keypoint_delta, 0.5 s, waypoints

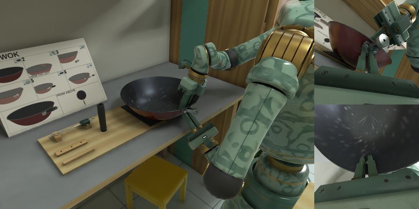R 101 449 763, -30 95 -1, 63 21 75, 9. L 115 477 749, -54 -56 63, 84 -34 42, 8. Base. Camera 537, 0 50 87, 100 -1 0

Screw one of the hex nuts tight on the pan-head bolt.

R501499500502502503496500497 L497499496487518505512485497 B500500500
